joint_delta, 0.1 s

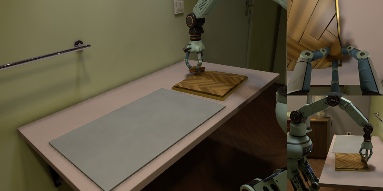R joints -5 51 73 -1 48 16, 588 59 67, -1 0 -100, 98 -18 -1, 34, tips 0 -24 146, 22 13 146, -22 13 146. Torso joints 268. Base. Camera -490 782 478, 86 -32 -40, -38 -92 -9

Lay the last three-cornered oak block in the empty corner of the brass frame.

R541531438508530509485t500510496i490493496m512493495
